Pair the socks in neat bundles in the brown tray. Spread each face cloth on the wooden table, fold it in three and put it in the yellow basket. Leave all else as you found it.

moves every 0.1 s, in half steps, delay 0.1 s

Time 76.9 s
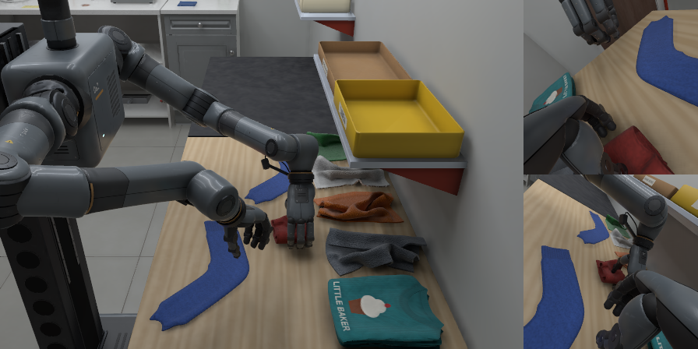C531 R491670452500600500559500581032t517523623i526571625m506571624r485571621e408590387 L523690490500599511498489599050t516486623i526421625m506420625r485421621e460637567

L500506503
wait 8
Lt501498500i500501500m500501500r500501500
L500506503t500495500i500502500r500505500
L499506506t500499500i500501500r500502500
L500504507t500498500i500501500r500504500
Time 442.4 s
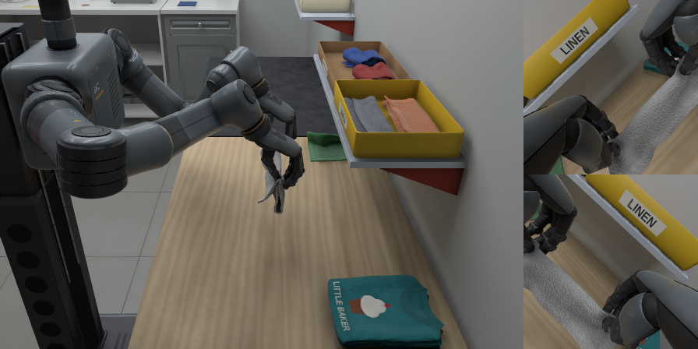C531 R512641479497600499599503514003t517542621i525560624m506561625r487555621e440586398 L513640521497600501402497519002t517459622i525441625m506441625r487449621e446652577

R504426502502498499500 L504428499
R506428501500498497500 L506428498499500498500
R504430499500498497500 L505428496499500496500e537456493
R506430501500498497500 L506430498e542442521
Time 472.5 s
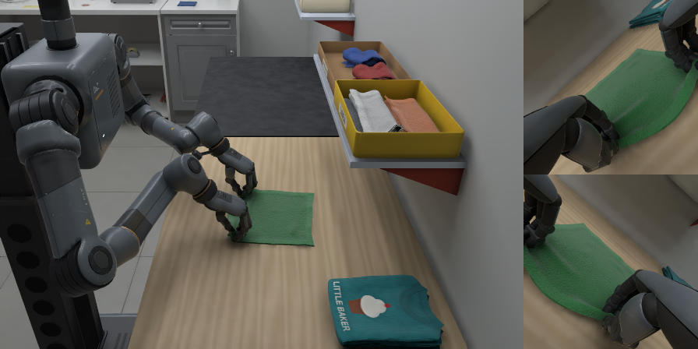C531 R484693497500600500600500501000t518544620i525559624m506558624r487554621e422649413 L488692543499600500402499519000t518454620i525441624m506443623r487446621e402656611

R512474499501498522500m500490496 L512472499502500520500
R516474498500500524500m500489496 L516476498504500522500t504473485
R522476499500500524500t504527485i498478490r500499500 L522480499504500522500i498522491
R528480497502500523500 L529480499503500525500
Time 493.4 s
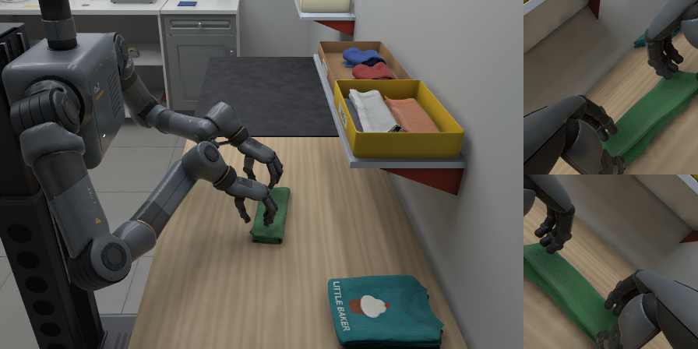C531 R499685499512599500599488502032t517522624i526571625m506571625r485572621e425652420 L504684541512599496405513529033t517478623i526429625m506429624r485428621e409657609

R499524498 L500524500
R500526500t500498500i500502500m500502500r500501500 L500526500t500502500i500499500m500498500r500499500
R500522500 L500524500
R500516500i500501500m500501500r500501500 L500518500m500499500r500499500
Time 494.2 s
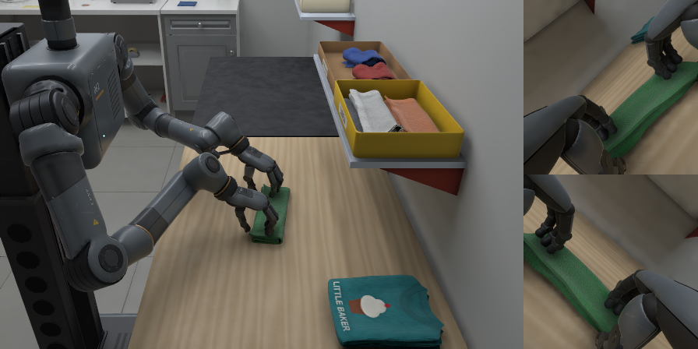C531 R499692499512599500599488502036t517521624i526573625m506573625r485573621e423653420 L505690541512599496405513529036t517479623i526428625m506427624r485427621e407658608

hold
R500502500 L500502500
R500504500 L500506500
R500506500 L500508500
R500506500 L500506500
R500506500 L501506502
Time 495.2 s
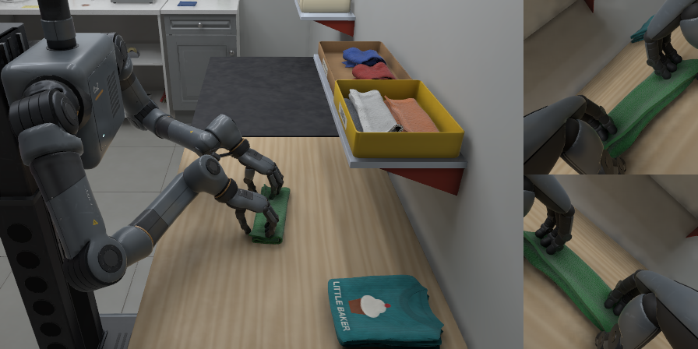C531 R499693499513599500599487502035t517521624i526572624m506572624r485572621e423654420 L505692541513599496405513529035t517479623i526428624m506428624r485427621e407658607

R502506499 Lm500499501
hold
R502506499t500502500i500499500m500499500r500499500 L503506500t500498501i500501501m500501501r500501500
R503506500t501509499i500496500m500498500r500495500 Lt501493499i500503500m500501500r500505500
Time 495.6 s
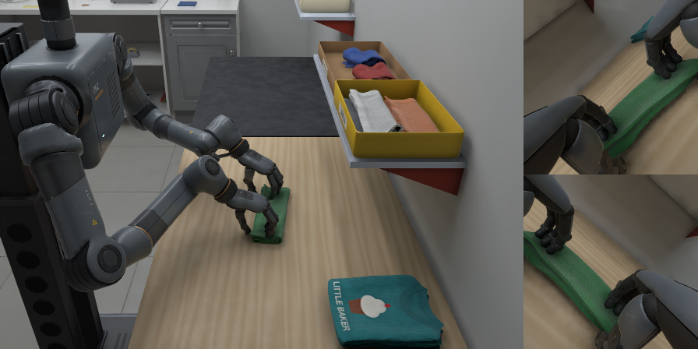C531 R499694499513599500599487502035t517521624i526572624m506572624r485572621e423654420 L505692541513599496405514529035t517479623i526428624m506428624r485427621e407659607

R504506499t502519496i499491498m500495499 L504506499t501484497i499508499m500504499r501506500
R506506501t503530490i499484496m500491498r500495500 L504506499t502473492i499515496m500508498r501506500
R504506499t503532487i498480494m500489497r500496500 L504506499t502477492i499514496m500508498
R503506500i499484495m500490498r500496500 L504506499t503474489i499517494m500510497r500504500
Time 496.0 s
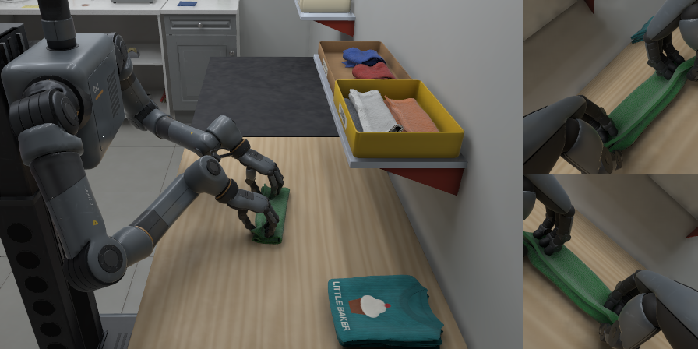C531 R500694499513599500599487502012t518538620i525565623m506568623r486568621e423654421 L506692541513599496405514529015t518465621i525434624m506432623r486433621e407659607

R503506498t502517492i499485495m500492498r500496500 Lt502482492m500508498r500504500
R504506499t502515494i499486496r500496500 L503506500i499514495m500508498r500504500
R504506499t502514494m500493498r500496500 L504506499t502482491i499516495m500509498r500504500
R506508498t501513494r500496500 L507506500
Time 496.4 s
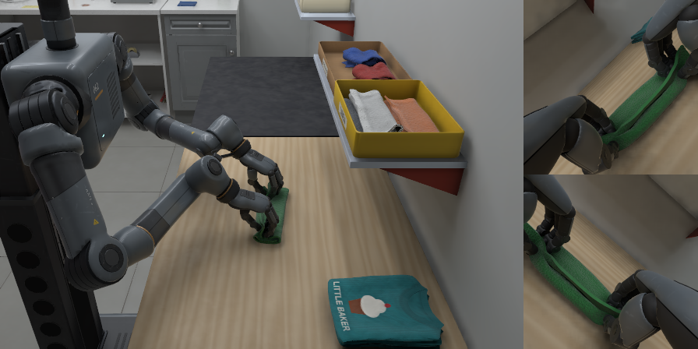C531 R500694500513599500599487502002t518544619i525562623m506563623r486563621e424654421 L506692540513599496405514529004t518457619i525437623m506436623r486438621e408659607

R506508498t502516493i499485495m500492498r500496500 L507508500t502480490i499518494m500509497r500503500
R506506498 L507508500t503478489i498519493m500510497r500503500
R506506498t502519491i499483494m500491498 L506506498
R509508499t503522489i498481493m500490497r500498500 L506506498t503476488i498520492m500510496r500502500
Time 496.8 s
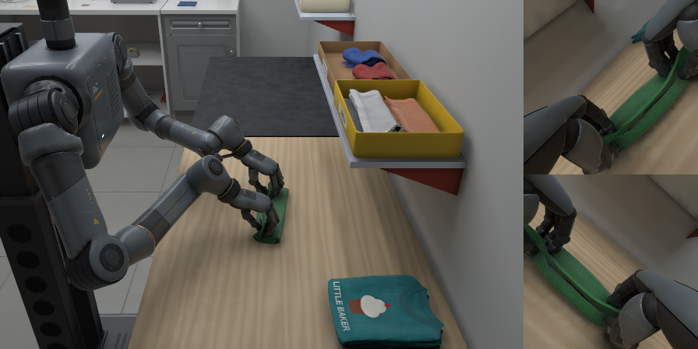C531 R501693500513599500599487502001t518544619i525561624m506561623r486559621e424654421 L507692540513599496405514529003t518458619i525438624m506438624r486441621e409659606

Rt503523488i498480492 L507508500m500510496r500502500
R508508497t503524487m500490496r500498500 L507508500
R508506497t503525487i498480492m500490496 L507506500
R509506499 Lt503475487i498521492
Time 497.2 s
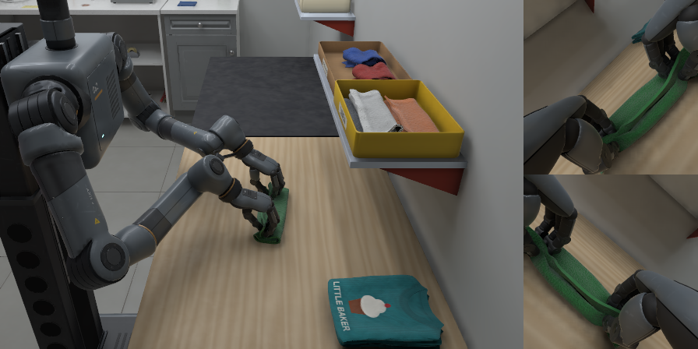C531 R502693500513599500599487502000t518544620i525561624m506560624r487557621e424654422 L508692540513599496405514529003t518457620i525438624m506439624r487443621e410659606

R509508499r500499500 L507508500m500511496
Rt503526486i498479491m500489495r500499500 Lr500501500
L504506499t503474487
R503506498r500499500 Li498521491r500501500
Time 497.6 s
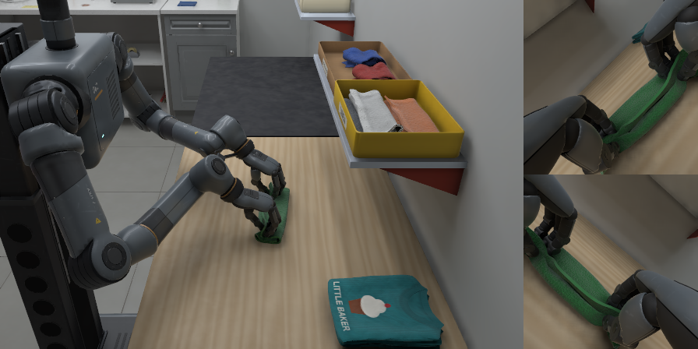C531 R503693500513599500599487502000t519544620i525561624m506560624r487555621e425654422 L508692540513599496405514529002t518458620i525439624m506439624r487444621e410659606

L503508500m500511495r500501500
Lt503473486i498522491m500512495
Lr500501500
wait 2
R506502498 L504504499r500501500
R509496496 L509498499
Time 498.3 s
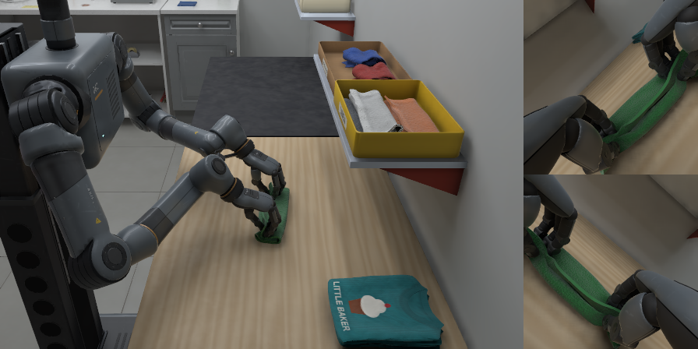C531 R503693500513599500599487502000t519544620i525561624m506560624r487555621e425654422 L509692540513599496405514529002t518458620i525439625m506439624r487445621e411659606

R512486496500500500500 L513488498
R514476495i498478491 L514478499r500501500
R512468496 L512468499500502500500i498523491
R510462497 L508462497
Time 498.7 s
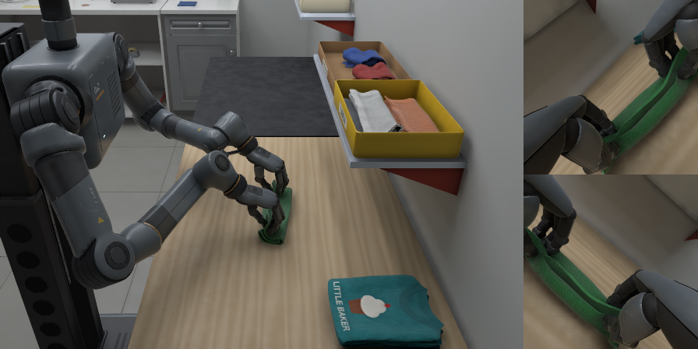C531 R505690499513599500599487502000t518544620i525561625m506560624r487555621e426653422 L511689539513599496405513529002t518458621i525439625m506439625r487445621e413658606

R509458496r500499500 L505458496t503472485i498523490
R511454495499498498500t503526486 L504456495i498523490m500513495r500501500
R510452493m500488496e517484490 L503452493
R509448491500496500500 L501448492500498500500
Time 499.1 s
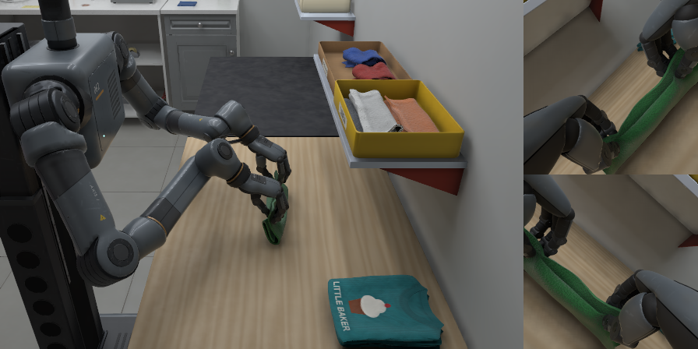C531 R508679498514599500599486503000t518544620i525561625m506560624r487554621e430650421 L512678538513599496405513530002t518458621i525439625m506440625r487446621e418657606

R509442489500492500500t503527485i498477490m500488495 L499442488500494500500i498524490m500513494r500501500
R508438487500490500500r500499500 L498436487500492500500t504471485
R507430485500490500500m500488494 L498430484500490500500
R505430484500488500500 L498430484500490500500t504470484
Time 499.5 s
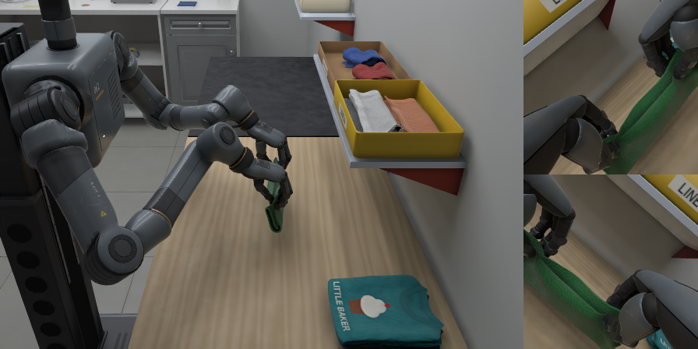C531 R509666495513599501599487509000t519544620i525561625m506559625r487553621e433646418 L512665536513599497404514524002t518458621i525439625m506440625r487447621e424656603

R507440485500490500500 L497440485500492500500m500514494r500501500
R503454488500492500500 L495454489500494500500
R501476494e507486490 L498476494
Li498525489
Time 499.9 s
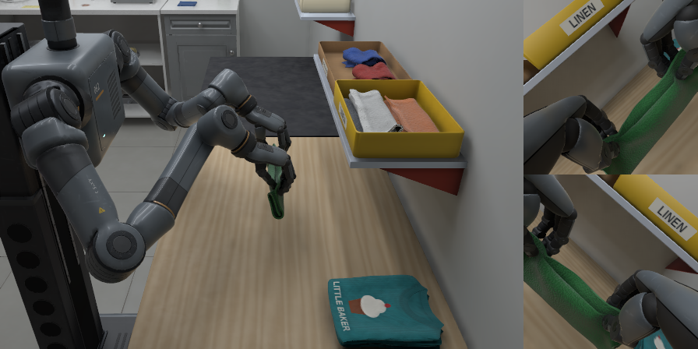C531 R510656493513599502598486515000t519544620i525561625m506559625r487553621e435643416 L511655533513599497403514520002t518458621i525439625m506440626r487448621e429656600

R500500500 L500500500
hold
hold
hold
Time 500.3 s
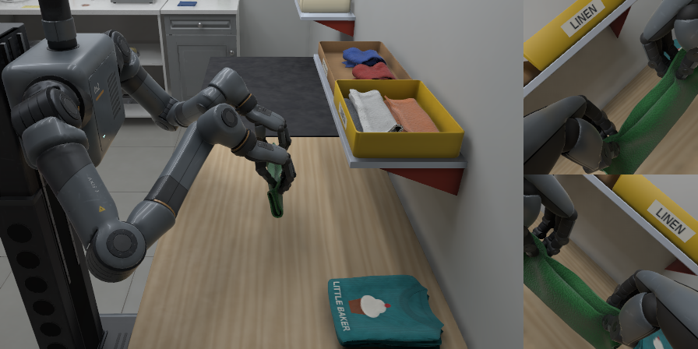C531 R510656493513599502598486515000t519544620i525561625m506559625r487553621e435642415 L511655533513599497403514520002t518458621i525439625m506440626r487448621e430655599

R500500500
hold
R500488497 L499488498
R501472494 L499472496
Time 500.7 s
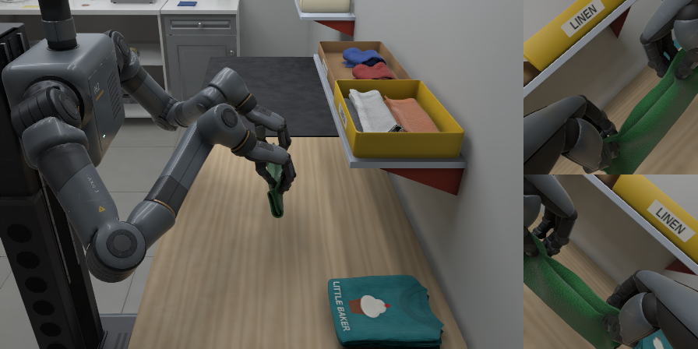C531 R510655492513599502598487515000t519544620i525561625m506559625r487553621e436642415 L511654533513599497403513520002t518458621i525439625m506440626r487448621e430655599

R500452490 L502452489e533484491
R501436487 L502436486
R502426486500498497500 L502426486502498499500
R502426486 L502424486500498497500
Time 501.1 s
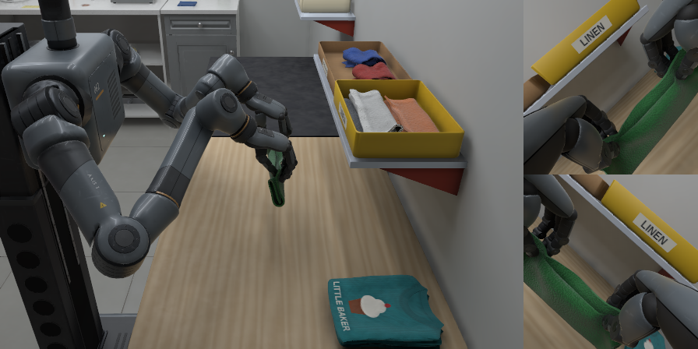C531 R511644490514599502598486515000t519544620i525561625m506559625r487553621e438639414 L511643531513599497403514520002t518458621i525439625m506440626r487448621e436653597

R502424486500500497500 L504424485
R503426488 L505426486
R505428486499500498500 L508426487500500497500
R506428488499500498500 L508428487
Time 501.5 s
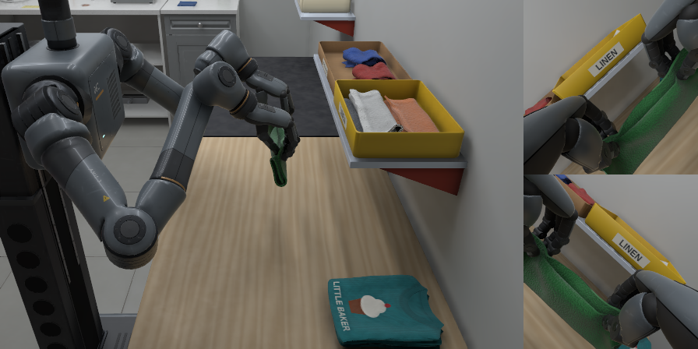C531 R512626487516599502598484515000t519544620i525561625m506559625r487553621e445633415 L512625528515599497403516519002t518458621i525439625m506440626r487448621e449645590

R509426489500500497500 L508428487499500496500
R509426489500500497500 L509428489
R512424489500500497500 L513424491
R517420490501500494500e531454505 L517420490499500496500
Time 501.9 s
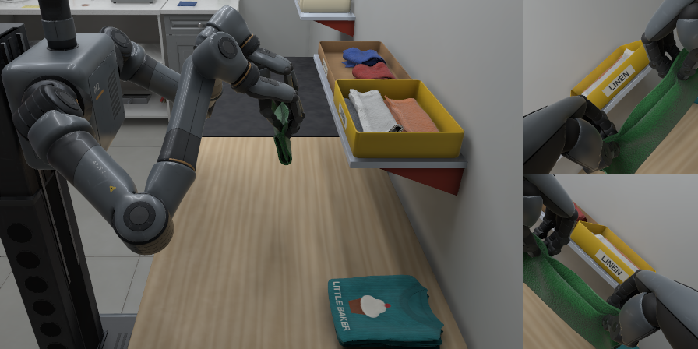C531 R514613485517598502597483515000t519544620i525561625m506559625r487553621e450628416 L514612525517598497403517519002t518458621i525439625m506440626r487448621e456639585

R523418491e530444500 L523418488
R527418490499500496500e526432496 L529418489499500496500
R532422489501500494500e521434495 L532424489499502496500
R535428490e520446503 L534430493498500494500
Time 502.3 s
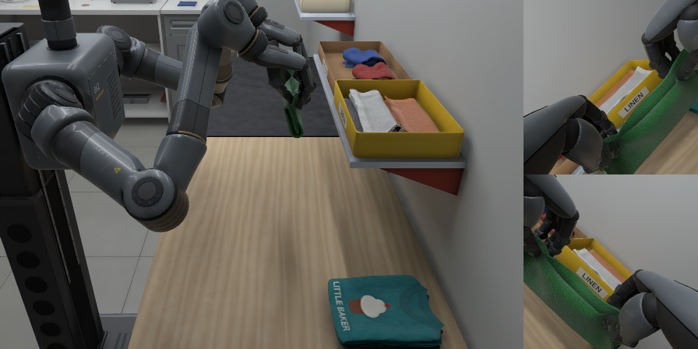C531 R519595483520598502597480515000t519544620i525561625m506559625r487553621e456616417 L520594523520598497404520519002t518458621i525439625m506440626r487448621e465626579

R536440491502500496500e519462513 L537442493498500494500
R540452493501500494500e517474517 L541452495498500494500
R544464495500500493500e513482515 L545464494498500494500
R548474495501500492500e510482510 L550474494500500493500
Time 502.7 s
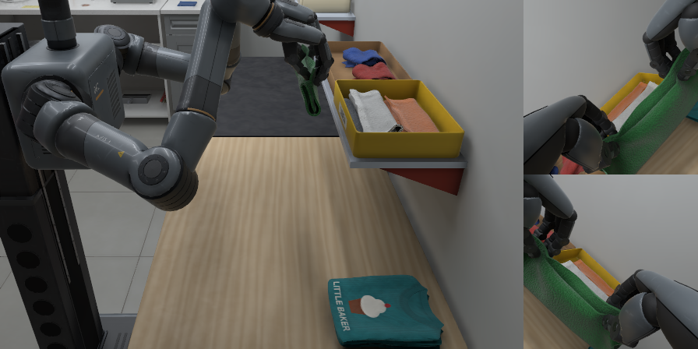C531 R528583481523597503596476515000t519544620i525561625m506559625r487553621e460606419 L528582521523597496405524519002t518458621i525439626m506440626r487448621e470616576

R557480493503500493500 L555480494500500493500
R564480493503500493500 L562482494499500491500t504470484
R568484495501500492500 L568484495497500492500
R569488497501500492500 L572488497497500492500
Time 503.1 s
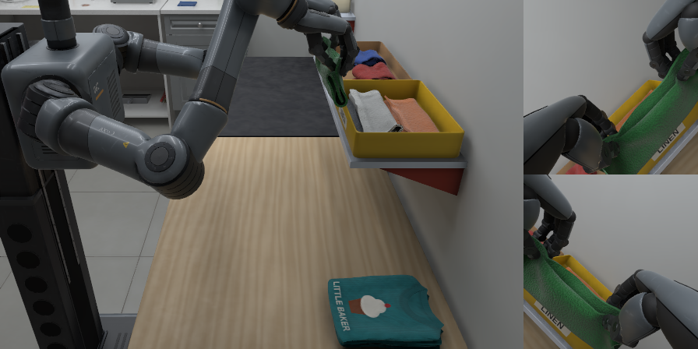C531 R542578479528596505595471514000t519544620i525561625m506559625r487553621e464601423 L543577520528596495406529519002t518457621i525439626m506440626r487448621e472608574

R572490497501500492500e517496530 L572492497499500491500m500515493
R572494497500500490500 L570494498499500491500
R570498498500500490500 L570498498497500490500
R570500498502500489500 L570502498497500490500
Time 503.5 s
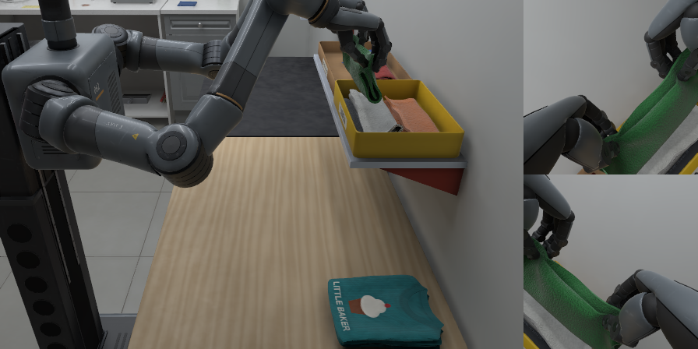C531 R556577479533594505593467514000t519545620i525561625m506559625r487553621e466600428 L556576520532594494407533518002t518457621i525439626m506439626r487448621e473604572

R573504499502500489500 L573508499497500490500
R573510499502500489500 L573512499497500490500
R572514500502500489500 L573514499499500488500
R569516499502500489500i498476490 L569516499499500488500
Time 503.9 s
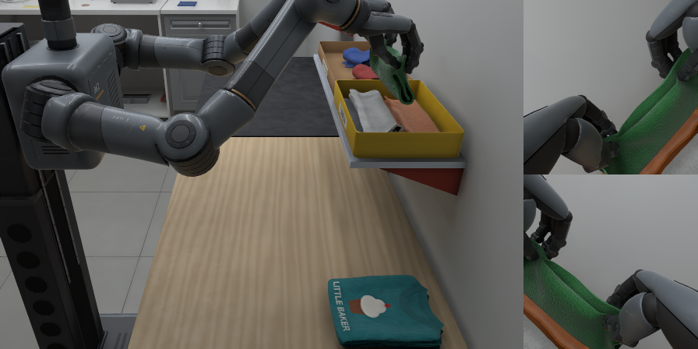C531 R574579479540591506590460514000t519545620i525561625m506559625r487553621e470598435 L574578519539592493410540518002t518457621i525439626m506439626r487448621e474598567

R560516501503500490500 L560516498497500490500r500501500
R549518499501500492500 L549518499499500491500
R540520501501500492500t503527485 L540522498499500491500
R536526499501500492500 L534528500499500491500
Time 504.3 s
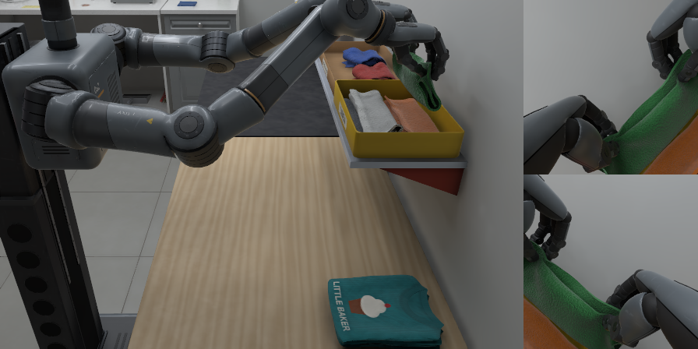C531 R585583478545589507588454514000t519545620i525561625m506559625r487553621e471597441 L586582519545589492413546517002t518457621i525438626m506439626r487449621e474595563

R532534499500500493500 L530534500498500494500
R527540500501500494500 L526540498498500494500
R518536501502500496500m500487494 L519536499
R510526500 L510528500
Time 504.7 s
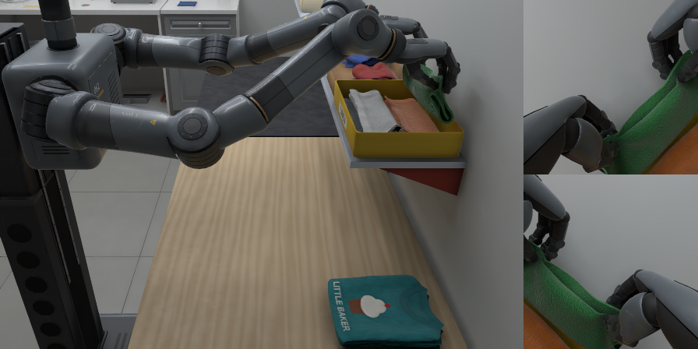C531 R591590479548587508586451513000t519545620i525561625m506559625r487553621e472599443 L592589519548587491414549517002t518457621i525438626m506439626r487449621e474597562

R503514498500500497500 L503516500499500498500
R500506500
hold
Rr500499500
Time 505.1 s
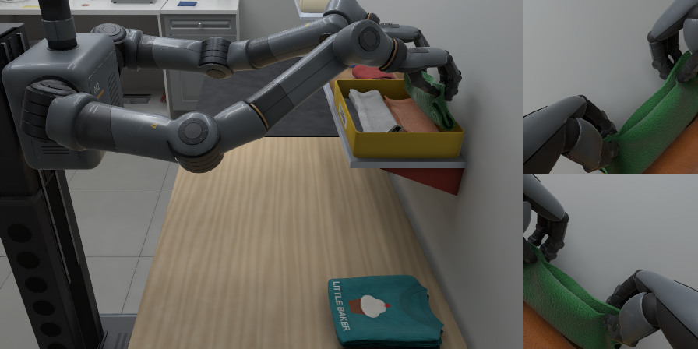C531 R592593478549587508586450513000t519545620i525561625m506559625r487553621e472601443 L592592519549587491415550517002t518457621i525438626m506439626r487449621e473599561

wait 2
R500504500501500494500 L503504500498500494500
R502510499502500489500 L504512502499500488500
R506518498502500486500 L506520501499500486500
R506522498501500484500 L504522499497502485500
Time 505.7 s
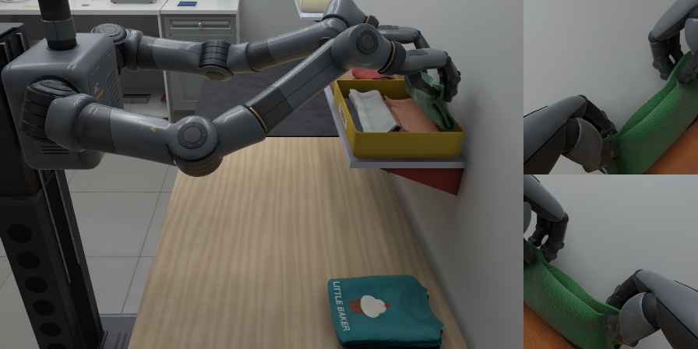C531 R593594478554584508583445513000t519545620i525561625m506559625r487552621e471605441 L593593519553584490418554516002t518456621i525438626m506439626r487449621e473603563

R503524500501500487500 L503524500495502486500
R498522501501500492500 L501522502497500490500e496526518
R497518502 L497518500499500496500
R496518501501500502500 L494518499500500503500
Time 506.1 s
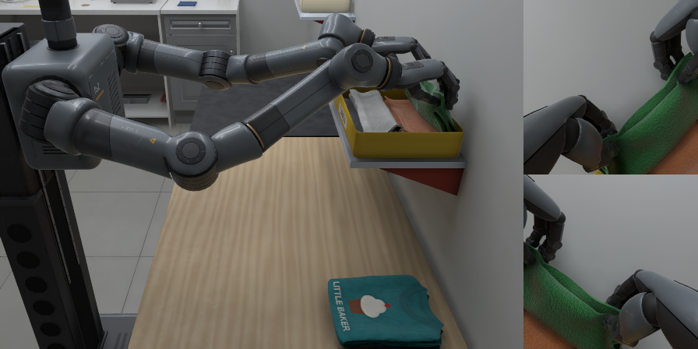C531 R593599478560579509579439512000t519545620i525561625m506560625r487552621e469611440 L594598519560579488423561516002t518456621i525438626m506439627r487449621e472609567

R492516499499500508500 L492518499501500509500i498527488
R489518498497500512500e500492490 L489516498502500513500
R486514501496500515500 L486514501503500515500
R484514502497500517500 L484512502505500516500
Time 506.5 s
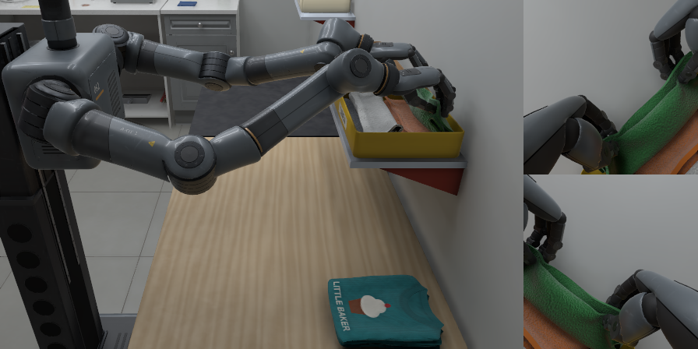C531 R591603478555583508582445513000t519545620i525561625m506560625r487552621e469610438 L592602519554583489418556516002t518456621i525438626m506439627r487449621e472610567

R484510502497500517500 L486512501505500516500
R486512501497500517500 L486512501503500518500t504471484
R487512499497500517500 L487512499503500518500
R487512499497500517500 L487510499505500516500
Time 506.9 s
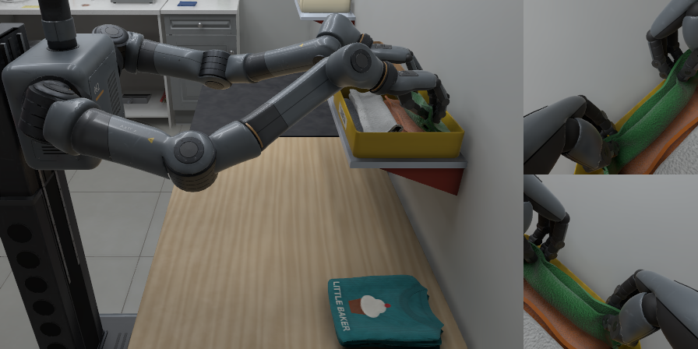C531 R588606478544589506588455514000t518545620i525561625m506559625r487552621e469608439 L589605519544590491412545517002t518457621i525438626m506439626r487449621e472607566

R490508503498500514500i498476489 L490508500502500513500
R491504501500500510500 L491506501503500510500
R496502501499500506500
R500500500500500503500
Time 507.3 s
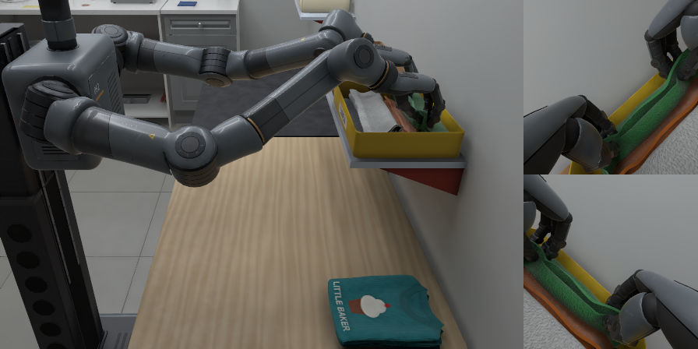C531 R586607479536593505592463514000t518544620i525561625m506559625r487552621e470607439 L587607519536593493409537518002t518457621i525439626m506439626r487449621e473606565

R500500500
hold
hold
R500498500500500503500 L499498498500500503500
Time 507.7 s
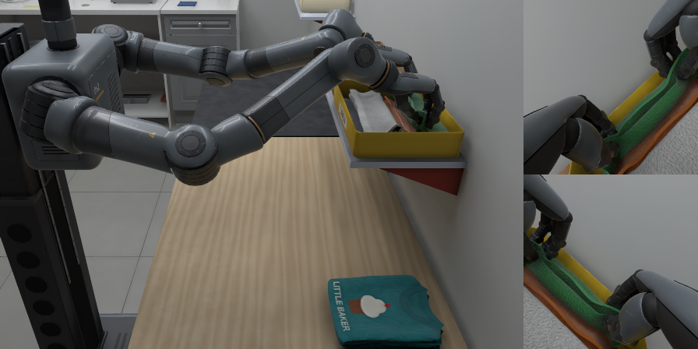C531 R586607478535593505592464514000t518544620i525561625m506559625r487552621e470606440 L586607519535593494409536518002t518457621i525439626m506439626r487449621e473605564

R500498500499500506500 L499498498499500506500i498526489
R498498501499500508500t502520491i498481493m500490496r500502500 L500496500501500509500t503478490i498521492m500513494r500498500
R498498501499500508500t500503499i499492497m500496498r499506500 L498496501503500510500t500495498i499510496m500506497r499494500
R496496501499500508500t498490503i500500499m500501499r499509500 L497494500503502510500t499509501i500501498m500500498r499492500
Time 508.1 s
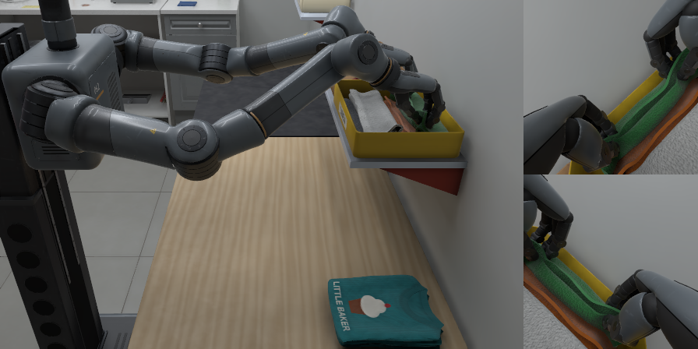C531 R585607479531595505594469514000t518544621i525561625m506559625r487553621e471604441 L586606519531595494407531518002t518458622i525439626m506439626r487448621e473603563

R493494500498500511500t498489503i500499499r499506500 L494496499503502510500t499508502i500502499m500502498
R493494500498500511500t498485502i500503499m500505499r499507500 L493494500501500509500t499512502i500497499m500497498r499492500
R494492502499500508500t499491501i500502500m500503500r500502500 L490494500501500509500t499509502i500497500m500497500r500495500
R493494500499500508500t500493500i501505500m500505500r500505500 L490494500501500509500t500508500i501494500m500494500r499494500
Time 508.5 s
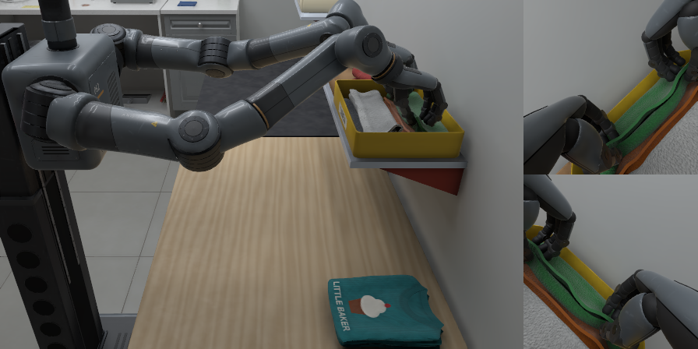C531 R584606479523597503596477514017t516530624i525562624m506563624r486562621e472600444 L585605519523597495405523520016t516470624i525438624m506438624r486438621e473597560

R491494501499500508500t501498500r500504500 L492492499501500509500t500503500
R487494499498500511500 L488494501503500510500r500497500
R486494501498500511500 L486494501503500510500
R481494501499500508500 L481494501503500510500
